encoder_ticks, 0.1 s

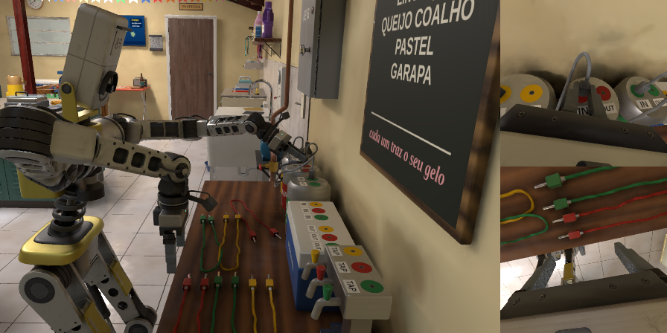R joints -30 121 24 126 108 -67 47, 340 -291 103, 1 0 -100, 0 -100 0, 110. L joints 82 39 -72 77 57 -47 28, 699 190 211, 83 -24 -51, -28 -96 0, 17. Torso joints 411. Base. Camera 489 -1088 553, 2 96 -28, 100 -1 2
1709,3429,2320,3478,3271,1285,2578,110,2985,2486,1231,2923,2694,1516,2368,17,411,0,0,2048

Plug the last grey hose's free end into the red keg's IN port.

1703,3439,2329,3465,3284,1281,2571,110,2976,2473,1189,2890,2718,1529,2363,0,407,0,0,2048
